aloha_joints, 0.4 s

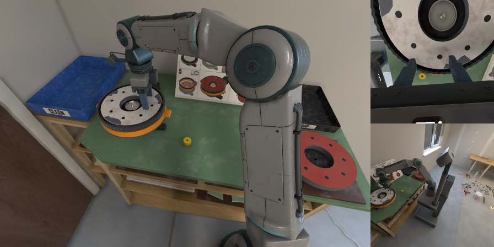R joints -13 30 43 82 -20 76 -38, 461 360 176, 0 0 -100, 100 9 0, 60. Torso joints 433. Base. Head 8 48. Camera 1 161 592, 66 9 -75, 14 -99 0
[-0.232, 0.521, 0.746, 1.430, -0.352, 1.327, -0.666, 0.54, 0.433, 0.000, 0.000, 0.000, 0.140, 0.844]

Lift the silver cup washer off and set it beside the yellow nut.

[-0.417, 0.695, 0.700, 1.157, -0.427, 1.424, -0.606, 0.54, 0.433, 0.000, 0.000, 0.000, 0.140, 0.844]
